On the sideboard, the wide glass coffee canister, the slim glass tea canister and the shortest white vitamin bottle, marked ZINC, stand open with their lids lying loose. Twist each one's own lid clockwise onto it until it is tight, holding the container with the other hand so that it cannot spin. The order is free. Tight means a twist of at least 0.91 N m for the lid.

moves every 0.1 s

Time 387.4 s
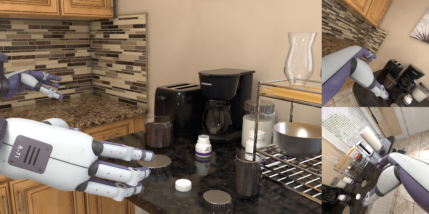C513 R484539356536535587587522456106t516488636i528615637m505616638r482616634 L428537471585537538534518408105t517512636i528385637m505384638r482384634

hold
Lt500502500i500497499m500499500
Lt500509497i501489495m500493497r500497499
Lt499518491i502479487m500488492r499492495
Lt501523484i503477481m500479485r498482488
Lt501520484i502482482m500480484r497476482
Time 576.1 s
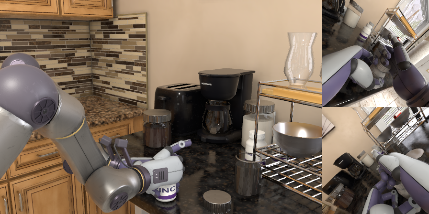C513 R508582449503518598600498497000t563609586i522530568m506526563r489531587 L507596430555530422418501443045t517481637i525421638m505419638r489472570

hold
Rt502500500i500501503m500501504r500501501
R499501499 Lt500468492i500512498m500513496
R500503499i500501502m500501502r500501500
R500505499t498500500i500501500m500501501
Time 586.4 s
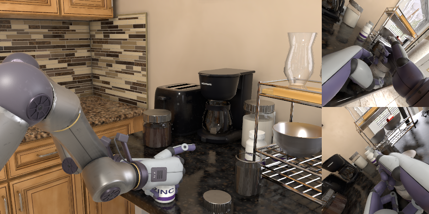C513 R510584448514524596599502485000t560610586i522530569m506526563r489528583 L506596429554531422418500443045t517482637i525421638m505420638r489472570

R496523498503502502500 Li500511498m499512496
R496525498503503502500 Li500511497m499512496
R496527498504503502500 Li500511497m499512496
R496529498 Li500511498m499512497
Li500511498m499512497
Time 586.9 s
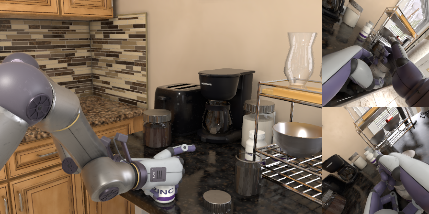C513 R510584448516525596599502483000t559610586i522530569m505526563r489528583 L506596429554531422418500443045t517482637i525421638m505420637r489472570

Li501510498m499512497
Li501510498m499512497
Li501510498
Li501510498m499512497
R498529498505504502500 Li501510498m499512497
R499529497505507502500 L502502502i501510497m499512496
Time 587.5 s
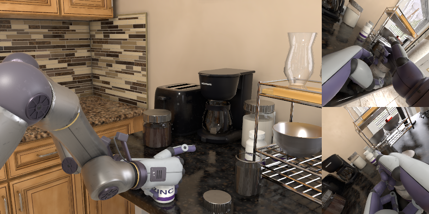C513 R511584448517526595598503482000t559610586i522530569m505526563r489528582 L506596429554531422418500443045t517482637i525421638m505420638r489472570

R499529497505508501500 Li501510498m499512496
R499529497505508501500 L502502503i501510498m499512496
R500529497505508502500 L503502503i501510498m499511496
R500529496505509502500 Li501510498m499511497
R500529496506509501500 L503502503i501509498m499511497
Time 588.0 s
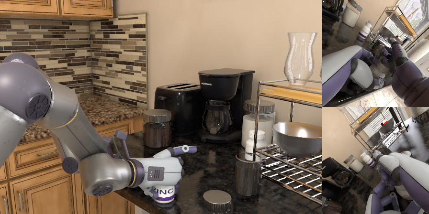C513 R512584447525526593596503474000t559610586i522530569m505525562r489528582 L506596429553531421417500444045t517483637i525422638m505421637r489472570

R500529496506509500500 Li501509498m499511497
Li501509498m499511497
Li501509498m499510497
Li501509498m499510497
Li501509498m499510497
Li501509498m499510497
R499529497505507501500 Li501509498m499510497
